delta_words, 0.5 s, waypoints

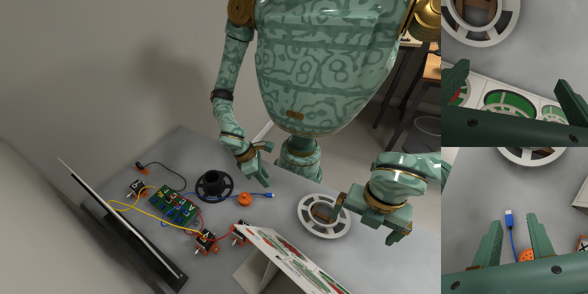R 78 587 439, 46 87 -16, -11 -13 -99, 32. L 285 547 241, 0 100 0, 80 0 -60, 110. Base. Camera 697, -9 68 72, 99 13 0

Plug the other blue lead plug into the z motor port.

R right 8 down 76 away 5 tipaway 7 cw 4 tipright 6 L right 0 B500500500
